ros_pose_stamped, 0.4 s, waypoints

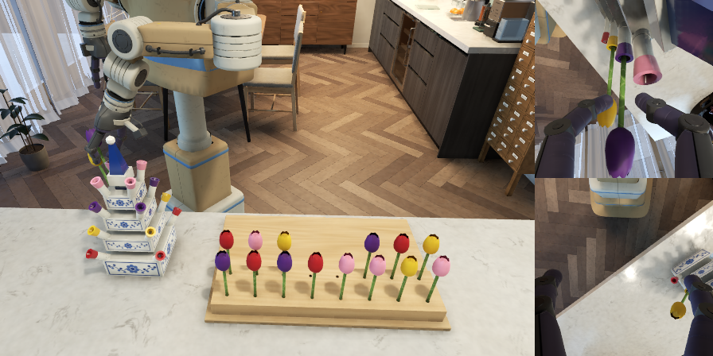R 282 37 340, 0 0 -100, 0 100 0, 126, tips 0 -74 146, 0 74 147. L 412 229 267, 28 -36 -89, 93 34 15, 23, tips 0 20 146, 0 -19 147. Base. Camera 678 1019 714, -59 -57 -57, -69 73 0
right_pose: {position: {x: 0.2823, y: 0.0371, z: 0.3402}, orientation: {x: 0.000, y: -1.000, z: 0.001, w: 0.001}}
right_gripper: {position: 0.1261}
right_thumb: {thumb_x: 0.0000, thumb_y: -0.0744, thumb_z: 0.1461}
right_index: {index_x: 0.0000, index_y: 0.0736, index_z: 0.1467}
left_pose: {position: {x: 0.4124, y: 0.2294, z: 0.2666}, orientation: {x: 0.571, y: 0.787, z: -0.065, w: 0.222}}
left_gripper: {position: 0.0228}
left_thumb: {thumb_x: 0.0000, thumb_y: 0.0201, thumb_z: 0.1464}
left_index: {index_x: 0.0000, index_y: -0.0193, index_z: 0.1470}
base: {forward: 0.0000, left: 0.0000, turn_left: 0.000}

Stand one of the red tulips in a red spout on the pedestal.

right_pose: {position: {x: 0.2822, y: 0.0371, z: 0.3403}, orientation: {x: 0.000, y: -1.000, z: 0.001, w: 0.000}}
left_pose: {position: {x: 0.3846, y: 0.2378, z: 0.2913}, orientation: {x: 0.566, y: 0.790, z: -0.071, w: 0.226}}
left_gripper: {position: 0.0231}
left_index: {index_x: 0.0000, index_y: -0.0202, index_z: 0.1472}
base: {forward: -0.0001, left: 0.0000, turn_left: 0.000}
